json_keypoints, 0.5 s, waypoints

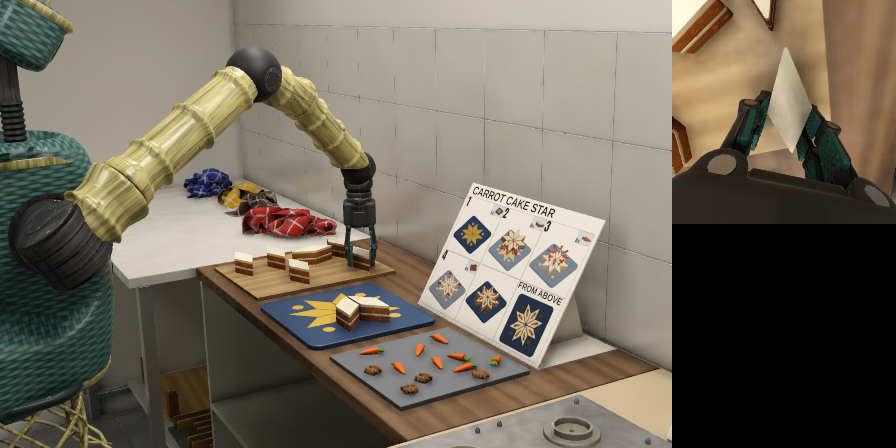R 866 78 40, 0 0 -100, 84 -55 0, 43. Base. Camera -272 -1744 677, 49 84 -25, 86 -51 -4
{"arm": {"points": [865.9, 78.0, 159.6, 839.9, 95.1, 39.5, 892.3, 60.9, 39.6]}, "base": [0.0, 0.0, 0.000]}

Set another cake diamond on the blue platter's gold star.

{"arm": {"points": [865.7, 78.1, 171.6, 840.6, 95.0, 51.4, 891.7, 61.0, 51.7]}}
